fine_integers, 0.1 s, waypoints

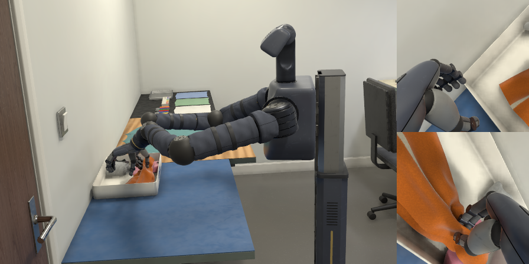R 673 -173 53, -23 -32 -92, 91 28 -32, 3, tips 15 37 124, 21 55 126, 4 54 125, -12 51 122, -28 51 110. L 692 60 121, 20 -3 -98, -97 10 -21, 60, tips 15 -9 125, 21 -85 125, 4 -84 126, -12 -85 121, -27 -87 109. Base. Camera 41 1770 748, 18 -95 -26, -98 -18 -6
67331,-17349,5348,-17823,-25085,6260,269,1527,3707,12359,2127,5526,12562,446,5427,12489,-1238,5089,12236,-2752,5149,10965,69211,5956,12111,-20025,22302,-2352,6044,1528,-881,12451,2111,-8455,12534,406,-8395,12578,-1231,-8461,12127,-2739,-8683,10921,0,0,0

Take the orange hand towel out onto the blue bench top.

67273,-17387,5311,-17827,-25086,6249,0,1722,5231,11829,2044,4586,12224,460,4975,12284,-1212,4952,12184,-2742,5137,10962,69280,5939,12178,-20025,22301,-2350,6034,1535,-892,12453,2103,-8452,12592,409,-8415,12581,-1221,-8371,12196,-2779,-8733,10881,0,0,-8
